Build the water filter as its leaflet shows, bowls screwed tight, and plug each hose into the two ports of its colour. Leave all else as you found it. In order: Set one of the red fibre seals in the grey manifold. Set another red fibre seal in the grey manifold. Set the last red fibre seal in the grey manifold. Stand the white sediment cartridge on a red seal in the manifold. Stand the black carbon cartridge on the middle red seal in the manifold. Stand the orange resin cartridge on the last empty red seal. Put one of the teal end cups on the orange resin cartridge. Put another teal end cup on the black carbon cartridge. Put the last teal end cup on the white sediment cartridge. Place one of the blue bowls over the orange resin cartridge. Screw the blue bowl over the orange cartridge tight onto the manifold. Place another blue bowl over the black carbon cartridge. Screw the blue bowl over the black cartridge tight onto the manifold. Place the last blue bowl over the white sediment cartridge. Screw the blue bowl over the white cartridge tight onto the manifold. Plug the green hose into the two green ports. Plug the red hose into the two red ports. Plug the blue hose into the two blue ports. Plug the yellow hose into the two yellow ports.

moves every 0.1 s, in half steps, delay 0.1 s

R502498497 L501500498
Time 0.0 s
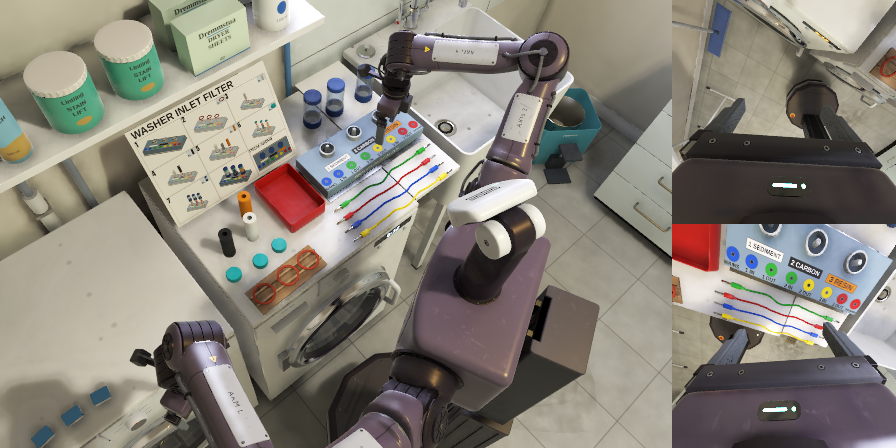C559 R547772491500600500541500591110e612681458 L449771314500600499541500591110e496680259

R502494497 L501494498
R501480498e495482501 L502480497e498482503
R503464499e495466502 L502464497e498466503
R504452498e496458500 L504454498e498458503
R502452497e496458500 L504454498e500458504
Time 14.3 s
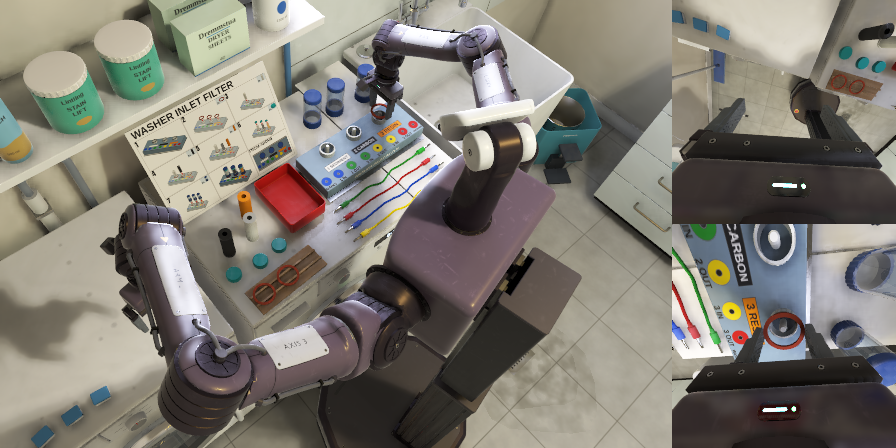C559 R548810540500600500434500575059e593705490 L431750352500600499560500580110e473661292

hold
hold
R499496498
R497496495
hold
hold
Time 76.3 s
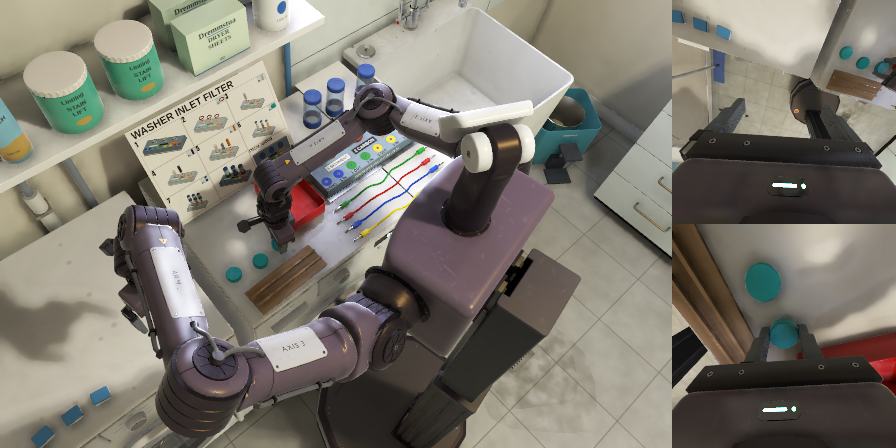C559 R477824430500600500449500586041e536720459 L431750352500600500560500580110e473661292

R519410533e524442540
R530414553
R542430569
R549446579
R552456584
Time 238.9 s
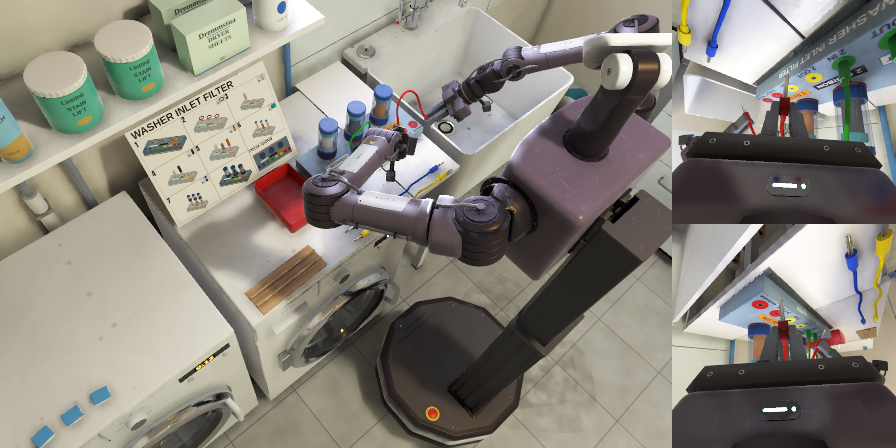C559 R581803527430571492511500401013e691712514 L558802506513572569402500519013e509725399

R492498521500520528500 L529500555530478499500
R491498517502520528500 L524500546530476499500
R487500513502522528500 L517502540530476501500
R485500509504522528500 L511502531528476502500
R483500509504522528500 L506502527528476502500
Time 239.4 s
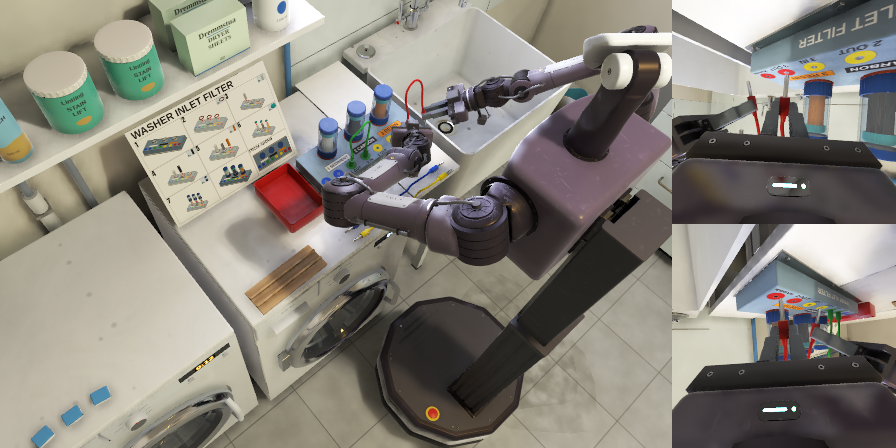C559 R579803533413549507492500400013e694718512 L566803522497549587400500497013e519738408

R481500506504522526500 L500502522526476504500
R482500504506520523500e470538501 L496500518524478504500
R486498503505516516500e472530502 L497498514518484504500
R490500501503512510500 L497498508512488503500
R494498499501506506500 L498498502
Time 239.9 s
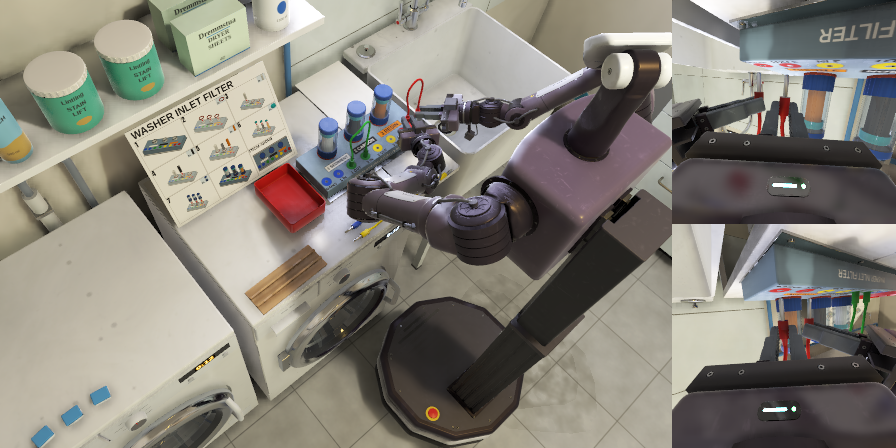C559 R574804536408529526473500404013e688727512 L566804528478529593403500477013e531746416

hold
R498496496
hold
R498498496502500500500
hold
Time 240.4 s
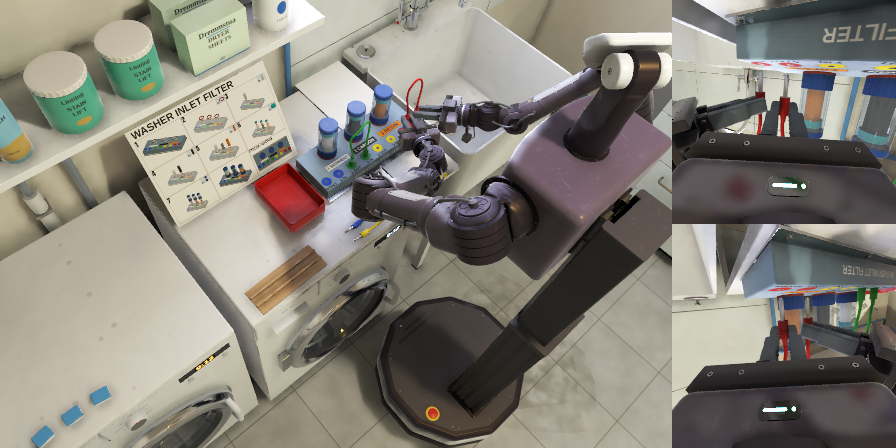C559 R573804536408526528470499404013e687729511 L566804529475527593403500474013e534747417

hold
L498498496
hold
hold
hold
R500506498 L500506498504500502500
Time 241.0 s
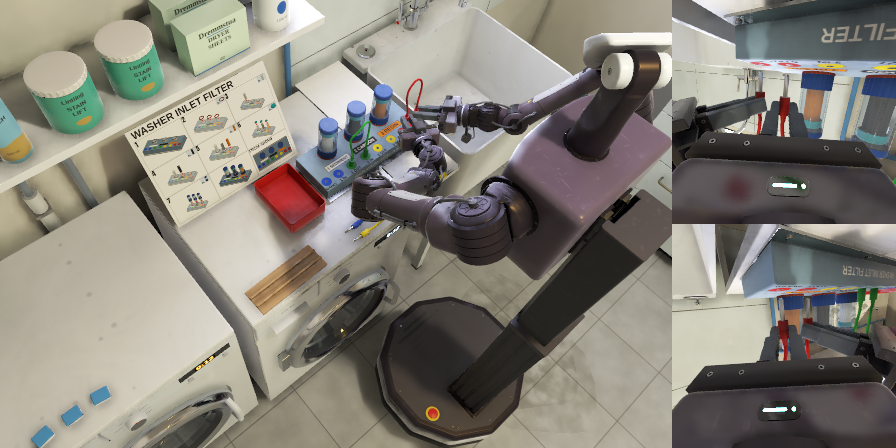C559 R573804536408526529470500404013e687729511 L565804529475527593403500474013e533747417

R500512498 L500514498
R500516498 L500518498
R500520498 L502518498
R500526496 L502524496
R502530498 L502534494
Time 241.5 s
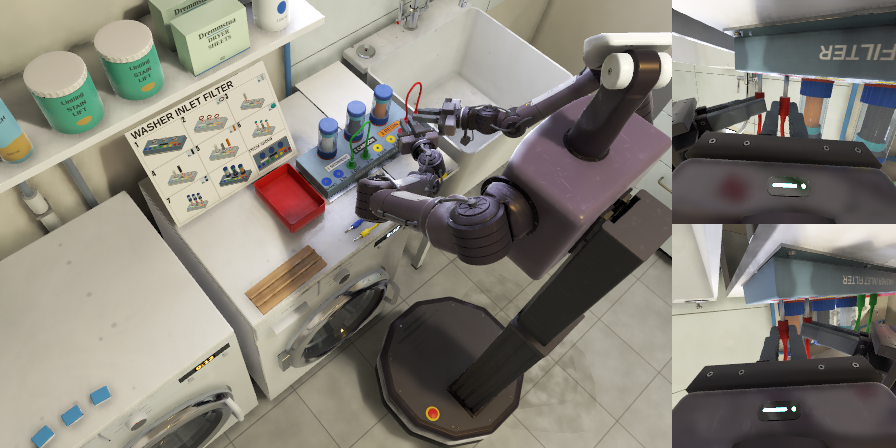C559 R573807536408526528471500404013e685731511 L565807529475524594403500474013e536749417

R502532496498500498500 L504542494494502499500
R504534496497500494500 L504534496492500497500
R504534496497500492500 L504538494492500497500
R504542496497500490500 L507538493492502497500
R506548497 L507544493
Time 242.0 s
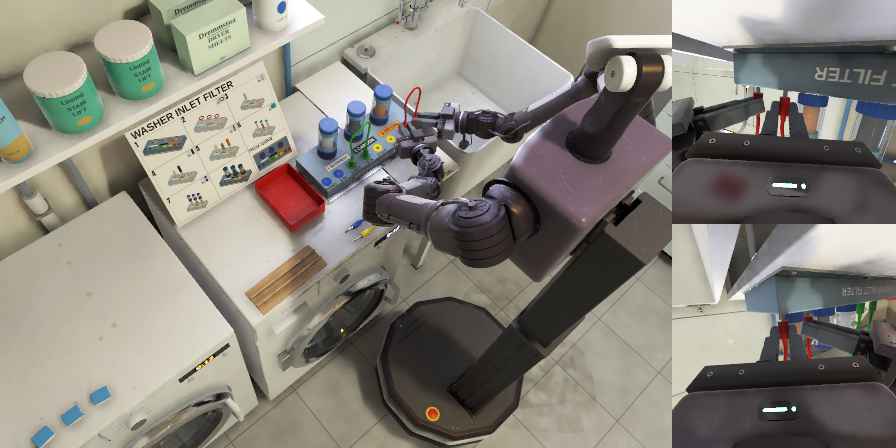C559 R573811536407524529470500405013e683735510 L565811529474524594404500473013e540751418

R506552497 L507550493488502497500
R506556497495498486500 L507554493
R506548497 L507556491484504497500
R508542495
R508540497495500488500 L507534491
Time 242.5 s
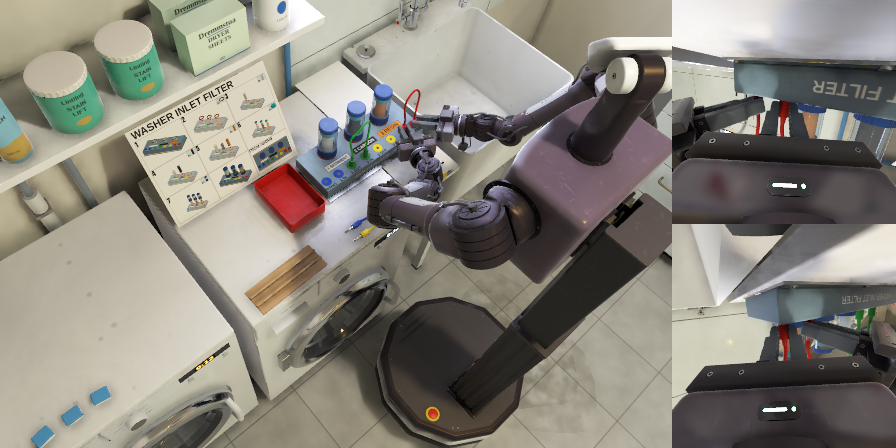C559 R573814536407524529470501404013e681737510 L565814529474524594404500473013e542753418

R504528496495500490500 L507520493492502499500
R502514498497500494500 L506506497494502499500
R500504498498500496500 L504498498496502500500
R500498498 L504490498500502500500
R500496498500500498500 L504488498
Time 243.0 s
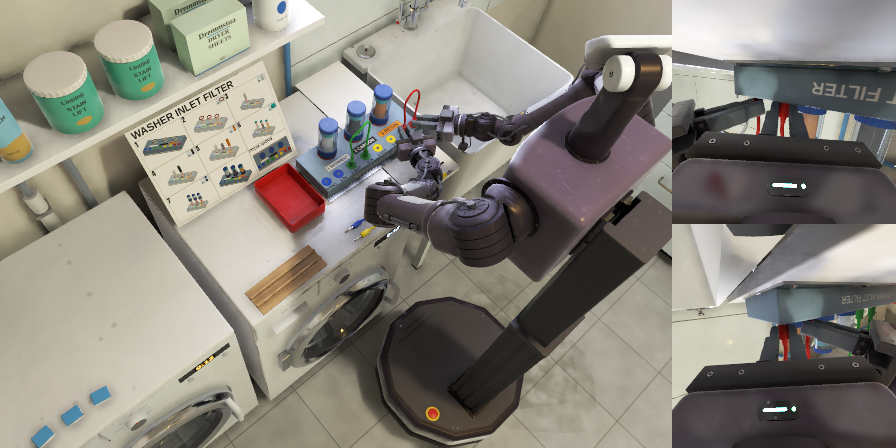C559 R573814536407524529471500404013e682737510 L565815529474525593404499474013e541753417

hold
hold
R500498498 L502494496500500500500
R500500498500500500510 L500498496500500500510
R500502498500500500509 L498500496500500500509
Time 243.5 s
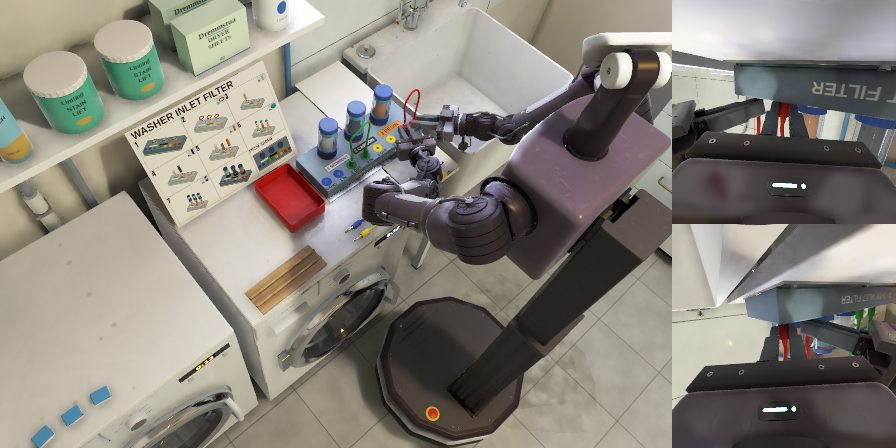C559 R573814536407525528471500404013e683736510 L565815529475526593403499474013e540752417

hold
hold
R502498496 L499498494
R515490491500498498500 L502490480498502498500e480488498
R525484488500494496500 L505482466494506498500
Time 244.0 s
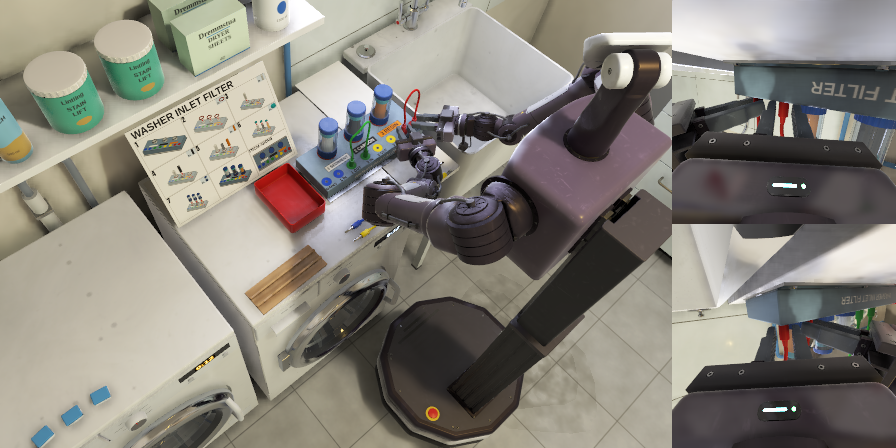C559 R574814536407525528471500404022e682736510 L565815528475526593403499474022e540752417

R523480486497488488500 L503480464486514497500
R517482483496482480500 L499482468480520494500
R511482483496478478500 L493480467476522494500
R510482481496478476500 L489480463472524496500
R512484479498478474500e513452507 L484480454470526497500
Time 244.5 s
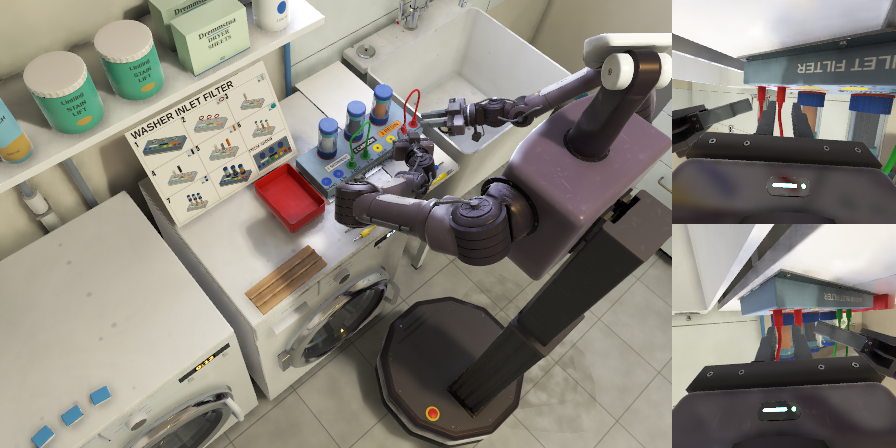C559 R579809532409540514485500401022e690725511 L565810519491543590401500490022e524743410

R512484473498478474500e507458507 L480480446470524499500
R511484469498480474500 L477484440472522502500
R511486467500480474500 L473486436470524501500
R511488467500480474500 L470488433470524503500
R507488466502480474500 L468490433470522503500
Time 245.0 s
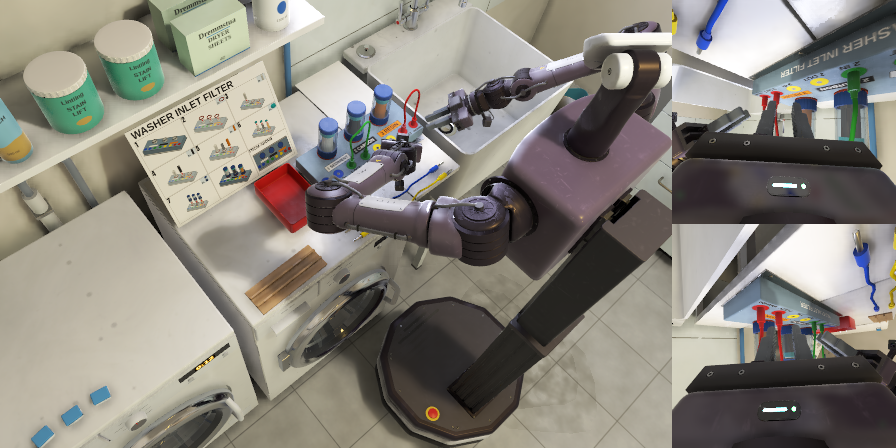C559 R582805525421561496505500400022e694714512 L558805504509566575401500512022e509728398

R507490466504480472500 L468492431469520505500
R507492466504480472500 L470492433469520507500
R507494468504480472500 L469494437469522509500
R507494470506480472500 L471496441469522509500
R507496470506480474500 L473498443469520509500
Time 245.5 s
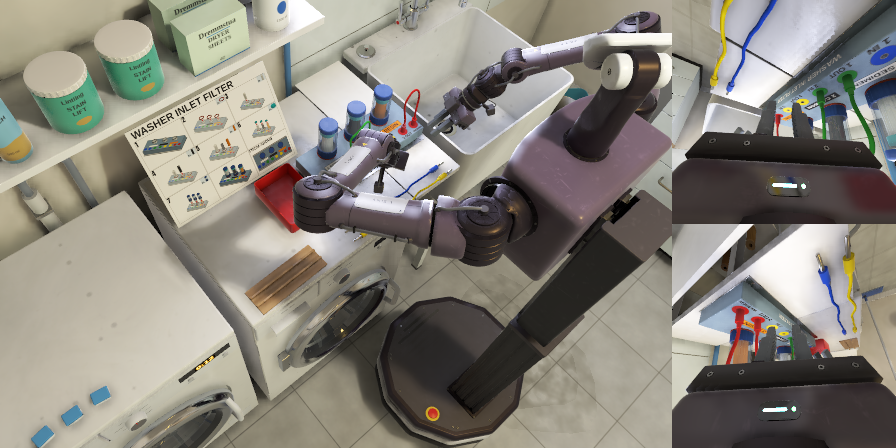C559 R584803517441579486524500403022e691709515 L550803486516585550405499532022e504715391

R506498472508482475500 L474500446471520512500e504462524
R506500474510482475500 L476502450471520514500
R506502476510482473504e440480517 L476504452471520516504
R506504476510484473500e432478516 L476506452471520516500
R506508476512484475500 L476510450473520516500
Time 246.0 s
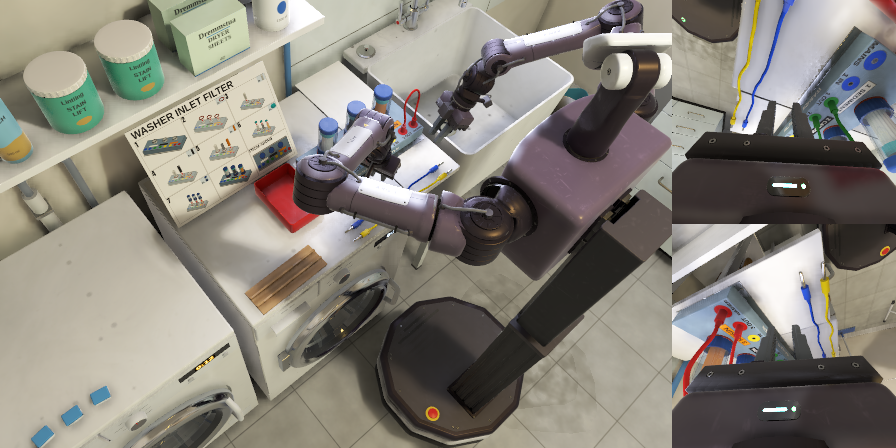C559 R586803510465592485540500409022e679705519 L543803472512597522413500550022e504705396

R506512474514482475500 L476514450472518518500
R506516474514482475500 L478516450474518518500
R506518474514484475500 L478518450474518520500
R506520474516484475500 L476522448474518522500
R506524476516484475500 L476524450476518522500
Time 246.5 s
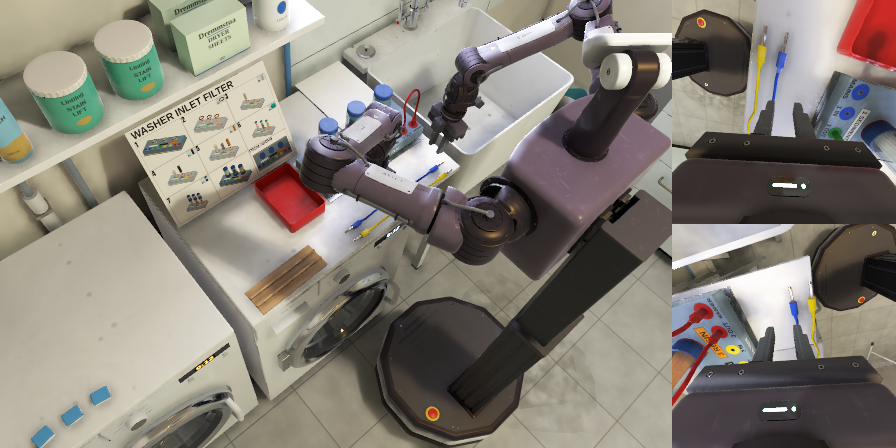C559 R587808504490599493555500416026e660702521 L536808459496600496423500564026e507701405

R506526478516486477500 L478524454476516522500
R506522482518488479500 L483524462478514522500
R505520484518488481500 L488522471480512520500
R505520490513492485500 L492518479485510517500
R503516492507496491500 L497516488491506511500
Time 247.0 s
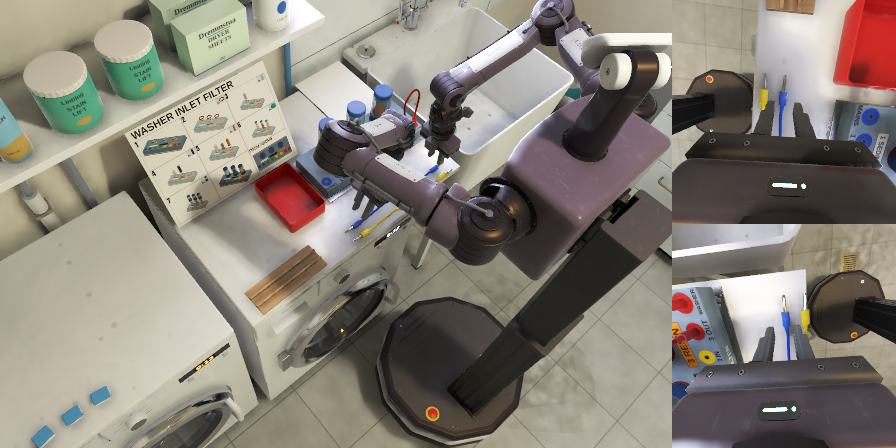C559 R588815499510599509565500424026e639704518 L531814449475594477433500574026e514704416

R500508496504498496500 L501508494
L500502496
hold
hold
hold
hold
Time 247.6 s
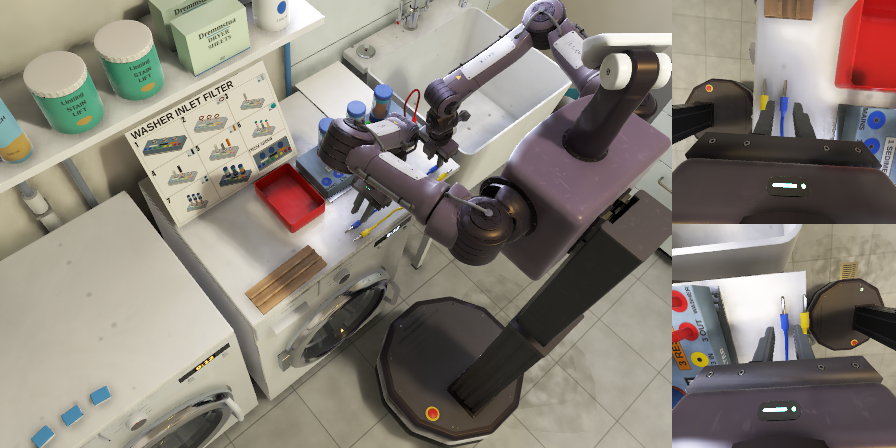C559 R588816499513598512566500425026e634706516 L530816448471593475434500575026e517706420

hold
L502500498
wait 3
R504518498 L500516500
R504534498 L500534500500498500500
R504538498 L500538500
R502534498500502500500 L500534500
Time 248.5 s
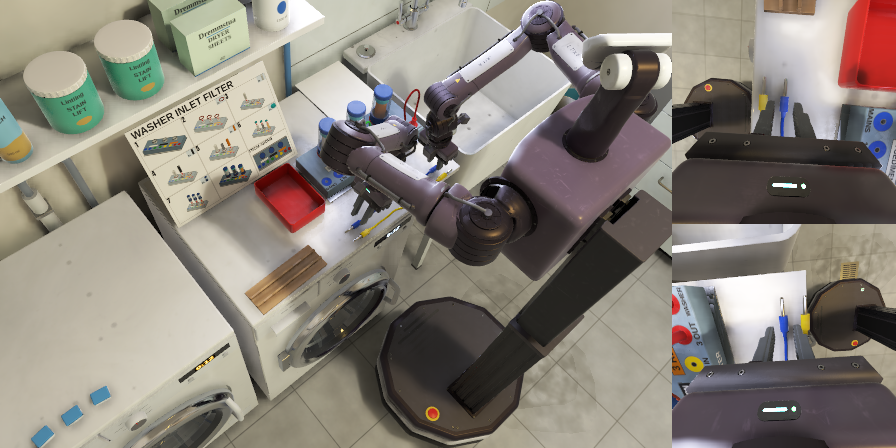C559 R589820499513598512566500425026e633708516 L530820448472593475434500575026e518708420

R502528498 L502528498
R502524498500500500500 L502524496
L500512498
R502502498 L500504498
hold
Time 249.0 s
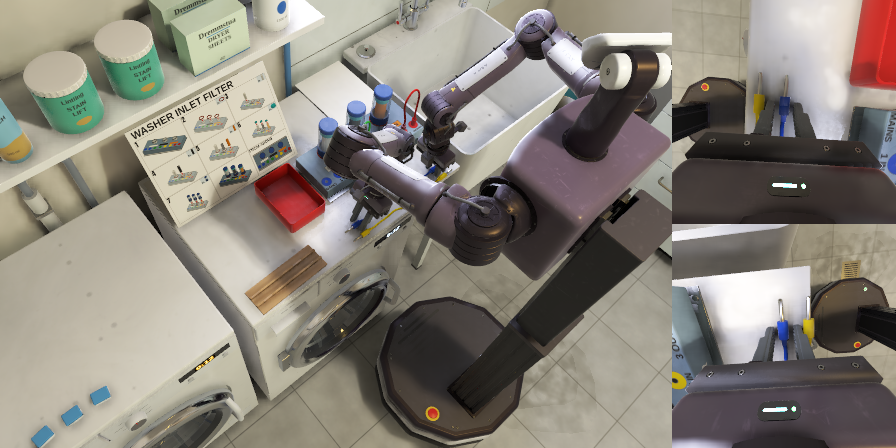C559 R589828499513598512565500424026e632712515 L530827448472593475434500575026e520713422

R500500498500500500474 L502500498500500500474
hold
hold
R502498498
hold
hold
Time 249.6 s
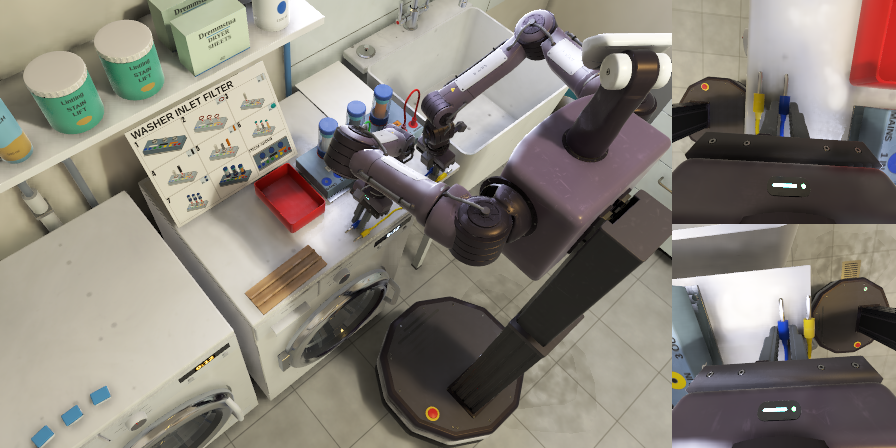C559 R589828499513598512565500424014e632713515 L530827448472593475434500575013e520713422

R500494498 L498496498
R496474498498502504500 L498476498502498498500
R492452495493504507500 L498452500507496493500
R485440493489508513500 L496440504513490487500
R475438488482512521500 L493438507520486482500
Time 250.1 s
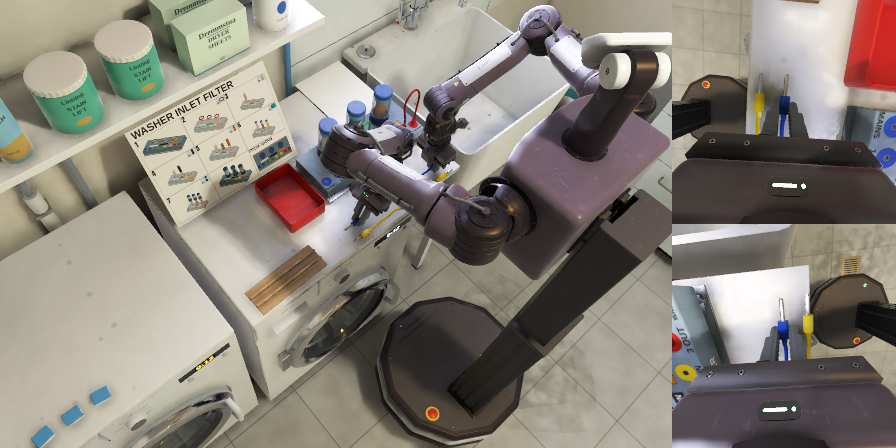C559 R588822499511599509564500423013e635709517 L530822449474594477433500574013e517709419

R465442487480514524500 L491444511522482478500
R457450484482514527500 L489450515522482478500
R455460484484516527500 L487460517524482480500
R455468484484516525500 L487466517526480482500
R455474484484516525500 L487474515526480482500
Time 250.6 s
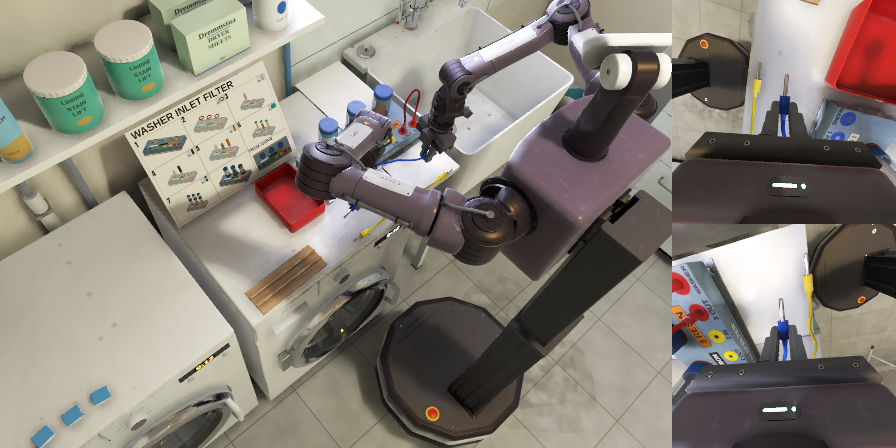C559 R578808496488599493553500415013e649705520 L527808452495600494421500562013e505701399

R457478484486516527500e528510502 L487478515523480484500
R459484486486516527500e528512502 L489484515525480486500e489504443
R459488486488516527500 L489488515525480486500e491506441
R457492486490518527500 L487492515527478486500e495514441
R455496486490518527500 L489496515527478488500
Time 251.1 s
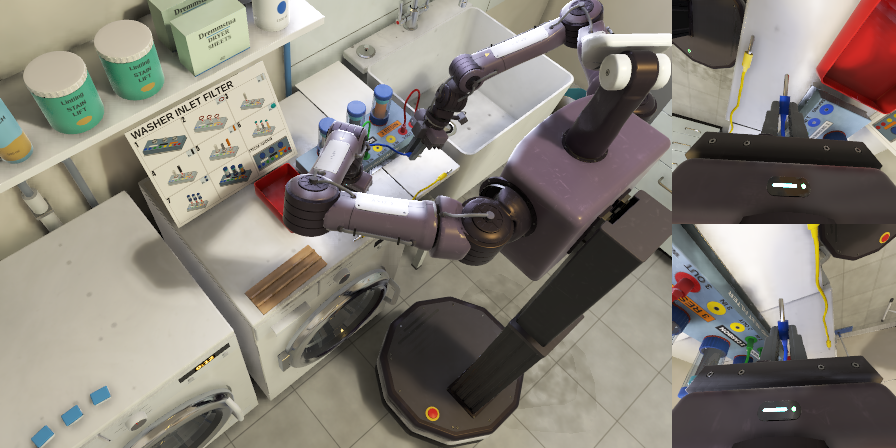C559 R566803492463591484540500408013e658708521 L523803457509598519411500545013e500701380

R453498484489518529500 L487498517527478490500
R451498484491518529500 L484498519527478490500
R449498484494518528500 L484500519527478490500
R445498483494518528500 L484498521529478494500
R441498483496518528500 L482498523528478496500
